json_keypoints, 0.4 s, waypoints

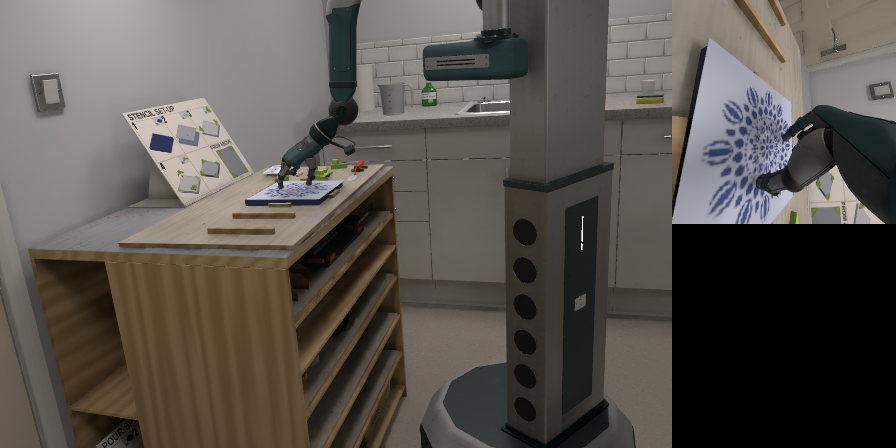R 455 370 897, 51 -9 -86, 21 98 3, 42, tips 20 7 125, 16 86 125, 7 43 74. Base. Camera -869 1216 1227, 77 -57 -28, -61 -79 -9
{"arm": {"points": [394.2, 380.3, 1000.1, 448.9, 339.6, 896.5, 461.8, 400.5, 898.1], "thumb": [19.7, 7.0, 124.6], "index": [15.5, 85.5, 125.2], "middle": [6.6, 43.1, 74.3]}, "base": [0.0, 0.0, 0.000]}

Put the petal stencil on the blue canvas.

{"arm": {"points": [420.6, 382.9, 1015.3, 432.2, 336.8, 897.8, 470.7, 408.9, 901.8], "thumb": [20.2, -8.3, 123.5], "index": [14.5, 97.3, 125.7], "middle": [6.6, 43.1, 74.5]}, "base": [-0.1, 0.0, 0.000]}
